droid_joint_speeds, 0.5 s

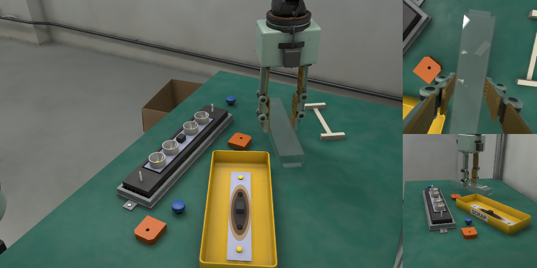R joints 55 51 95 0 34 -87, 512 -683 69, 1 -1 -100, 53 -85 1, 55. Torso joints 166. Camera -242 -914 578, 70 42 -57, 49 -87 -4

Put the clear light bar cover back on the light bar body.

[0.00, -0.29, 0.51, -0.01, -0.22, 0.58, 0.71, 0.000]
